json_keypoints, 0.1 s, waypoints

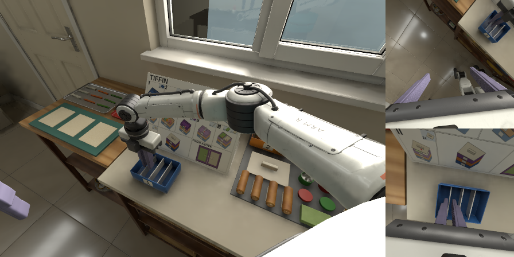R 551 -32 47, 0 1 -100, -76 -65 0, 13. L 362 251 295, 0 0 -100, 0 -100 0, 128. Base. Head -24 44. Camera 145 -33 589, 66 -29 -70, -41 -91 0
{"right": {"points": [551.4, -32.4, 167.3, 563.5, -20.9, 47.4, 538.9, -42.3, 47.3]}, "left": {"points": [362.2, 251.0, 414.8, 362.2, 177.1, 294.8, 362.2, 325.1, 294.9]}, "base": [0.0, 0.0, 0.000], "head": [-0.418, 0.769]}

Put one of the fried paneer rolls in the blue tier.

{"right": {"points": [539.1, -57.2, 195.6, 552.2, -46.5, 75.7, 527.5, -67.8, 75.6]}, "left": {"points": [361.7, 250.5, 414.7, 361.8, 176.6, 294.6, 361.8, 324.6, 294.7]}, "head": [-0.416, 0.768]}
